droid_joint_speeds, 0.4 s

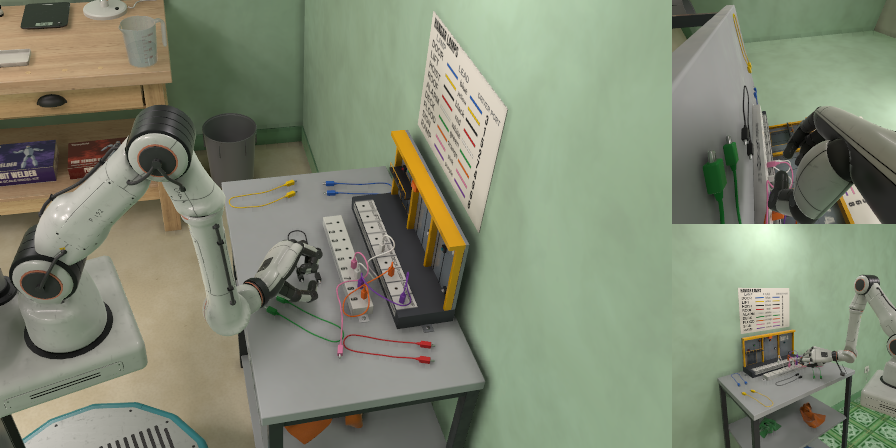R joints 24 35 139 -23 -92 -14, 605 -32 864, 83 -9 -55, 38 80 46, 11, tips 24 44 154, 25 90 157, 9 62 105, -14 57 94, -30 56 84. Torso joints 510. Base. Camera 66 -1074 2033, 37 66 -65, 89 -45 4

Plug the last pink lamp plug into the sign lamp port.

[0.46, 0.26, -0.52, -1.04, -0.24, 0.59, 0.92, 0.000, 0.000, 0.000, 0.000, 0.000, 0.000, 0.000, 0.000, 0.000, 0.000, 0.000, 0.000, 0.000, 0.000, 0.000, 0.000, 0.000, 0.000, 0.000]
